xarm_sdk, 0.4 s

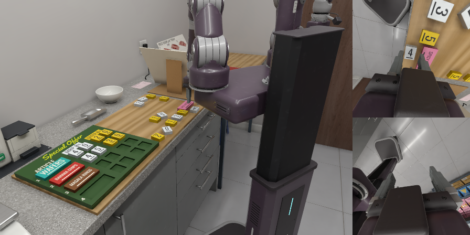R 96 -433 1222, 0 0 -100, 0 -100 0, 94. L 382 15 980, -1 1 -100, 83 56 0, 41. Base. Camera -610 729 1493, 76 -47 -44, -53 -85 -2
right.set_servo_cartesian([96.2, -433.0, 1222.3, -180.0, -0.2, -0.3])
right.set_gripper_position(850)
left.set_servo_cartesian([382.4, 14.5, 979.7, -179.9, -0.8, 124.1])
left.set_gripper_position(371)
base.move(0.0, 0.0, 0.0)

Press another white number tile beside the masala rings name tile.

right.set_servo_cartesian([96.2, -432.4, 1222.4, -180.0, -0.2, -0.3])
left.set_servo_cartesian([385.7, 6.7, 974.7, -179.8, -0.1, 124.0])
